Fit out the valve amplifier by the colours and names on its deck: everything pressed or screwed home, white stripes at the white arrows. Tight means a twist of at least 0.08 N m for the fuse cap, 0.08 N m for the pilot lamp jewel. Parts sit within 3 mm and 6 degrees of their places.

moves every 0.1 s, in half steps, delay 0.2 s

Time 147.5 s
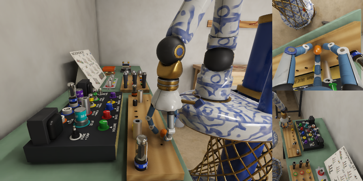C518 R523564347500600500420500440034t500475647i521512647m479512647e566435369

Rt500506500i495497500m505497500
Ri495497500m505497500
Rt500506500i495497500m505497500
Rt500506500i495497500m505497500
Rt500506500i494497500m505497500
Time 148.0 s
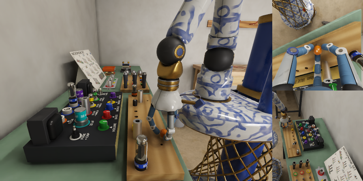C518 R523564348500600500420500440023t500480647i517510647m483510647e566435369

Rt500503498i495497497m505497497
hold
hold
Ri496498498m504498498
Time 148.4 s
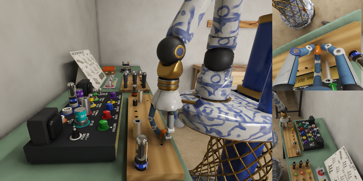C518 R523564347500600500420500440019t500483647i515509648m485509648e566435369

hold
hold
R497484503500498500500
R493464508500494500500
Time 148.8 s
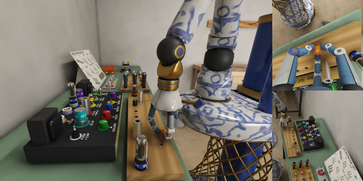C518 R523564348500600500420500440019t500482647i516508647m485509647e566435369

R477440526500484500500
R457422547500472500500
R439424571500456500500
R426438585500446500500
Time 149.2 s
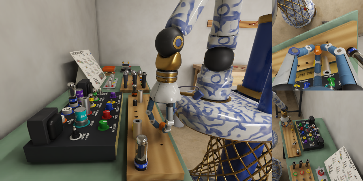C518 R520554351500600500426500433019t500482647i516508647m485509647e570431379

R420462592500442500500
R419486593500440500500
R416498595500440500500
R416502595502440501500
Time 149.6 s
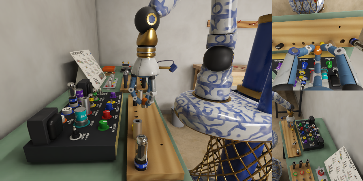C518 R506543367500600499453499412019t500482647i516508647m485509647e568430386

R416502595502440501500i495499498m503497498
R416500595499440502500e435526512
R416500597499440502500
R418502595501440503500
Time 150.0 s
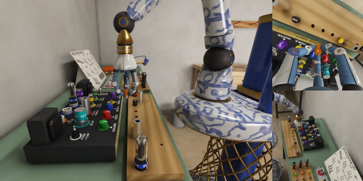C518 R488543388501600500497500400019t500482646i516508647m485509647e555433388

R416502597501440503500
R417502593499442502500
R423502588499444502500
R430502580501450503500
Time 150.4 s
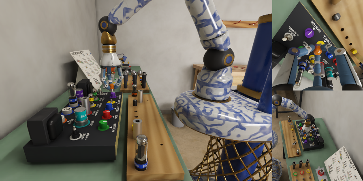C518 R468542411501600500546499411019t500482646i515509647m484508647e536443397

R447506558501462503500
R467512536499476502500
R486508517499490502500
Ri496497498m504499498
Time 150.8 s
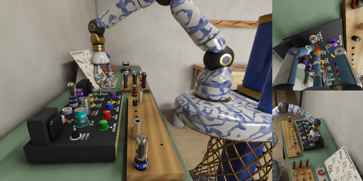C518 R455543426501600500571499430019t500482646i515509647m484508647e528450404

hold
hold
R498506499
R496510501502500501500
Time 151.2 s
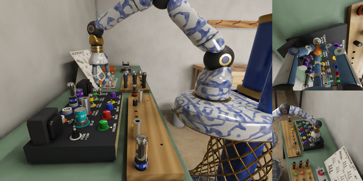C518 R454544428500600500574500433019t500482646i515509647m485509646e526452406

R497514501
R500514500
R500518500
R500520500
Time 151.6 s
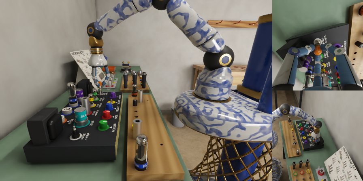C518 R453546428500600500574500433019t500482646i515508647m485509646e525453406

R500522500
R500522500
R500514500
R500504500500504500500
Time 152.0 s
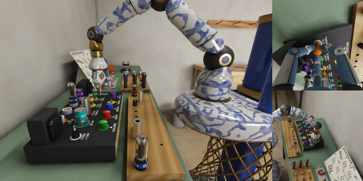C518 R453551428500600500574500433019t500482646i515508647m485509646e524454406

R500502500500528500500e496504488
R500502500500554500500i495498498m503497499
R500500500500566500500
R500500500500564500500
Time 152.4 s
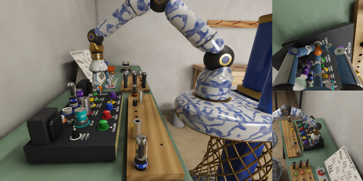C518 R453552428500600500568500426019t500483646i516508647m485510646e523455405

R500502500500542500500
Ri494500498m502496499
hold
hold
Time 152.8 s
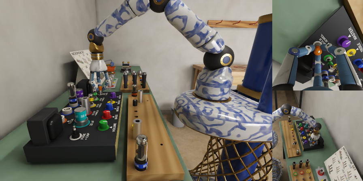C518 R453552428500600500531500405019t500483646i516508647m485509646e523456402

Rt500501499i498499499m502499499
Rt500499500i500499500m501500500
Ri501500500m500501500
Rt500498500i502501500m498501500
Rt500498500i502501500m498501500
Rt500498500i502501500m498501500
Ri502501500m498501500
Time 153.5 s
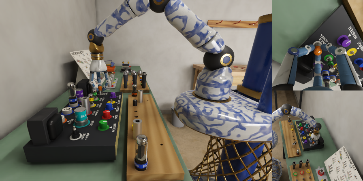C518 R453553428500600500531500405023t500481646i517509647m484510647e523456402

Rt500499500i501501500
Rt500499500
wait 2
R500482500t500504500i495498500m504497500
R500466500500496500500
R502468501500474500500t500504500i495497500m504497500
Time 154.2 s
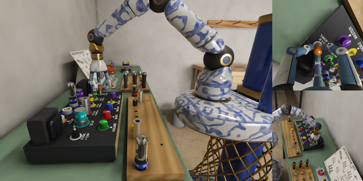C518 R453552428500600500531500405027t500479646i519510647m481511647e523456402

R502478501500450500500t500504501i495497500m505497500e509492505
R500490500500440500500t500504501e504496508
R500496500500440500500t500503498i494497497m505497497e503496511
R499500502500440500500t500515492i480489488m519489488
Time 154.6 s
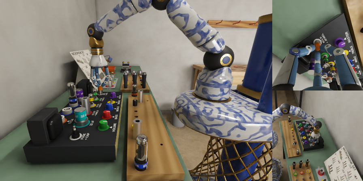C518 R453546428500600500559500419013t500485647i512507647m487507647e525453403

R500500500500438500500t500501500i500500501m501500500
R500500500498440499500i505503503m496503503e505496529
R501502498498442499500e510496554
R500502500500440500500e517502590
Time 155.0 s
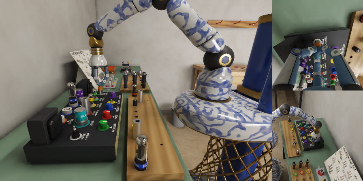C518 R453546428500600500588500453004t500489646i508505646m491505645e526453408

R500500500500442500500e520514612
R498502499499462502500e512518586
R496510499
R499512496
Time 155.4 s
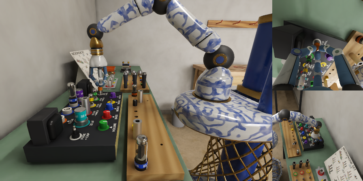C518 R453547428500600500599500488009t500487647i511506647m489506646e529454423

hold
Rm500499501
hold
R501506498500502500500
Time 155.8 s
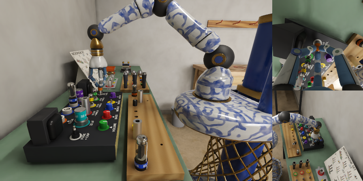C518 R453548428500600500600500491010t500487647i511506647m489507646e529455428

R500508500500540500500i499500500
R500510500500588500500
R500510500500612500500t500501500
R500510500500618500500m499499501
R500510500501618498500
